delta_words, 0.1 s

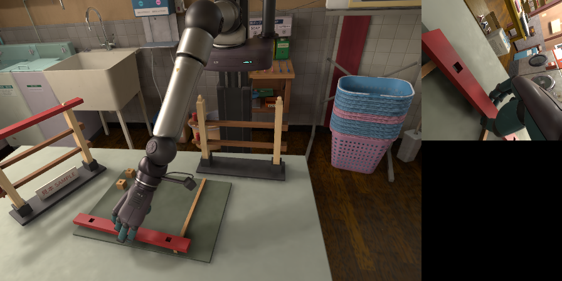R -253 560 435, -40 91 11, -26 0 -97, 25, tips 17 26 125, 21 65 126, 5 65 125, -10 40 67, -21 39 59. Base. Camera 590, -4 55 83, 100 8 0

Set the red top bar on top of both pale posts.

R up 1 tipaway 0 close 15t501519494i500489497m501492496r500500500l500500500 B500500500
